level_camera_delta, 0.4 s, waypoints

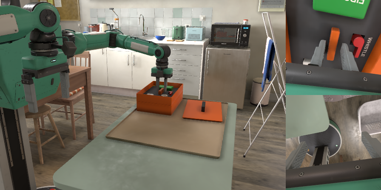R -244 219 627, 0 100 0, -38 0 -93, 110. L 104 410 1361, 0 100 0, 93 0 -36, 31. Base. Camera 510, 0 31 95, 100 0 0

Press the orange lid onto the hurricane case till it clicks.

R500500500 L566474471500496500500 B500500500
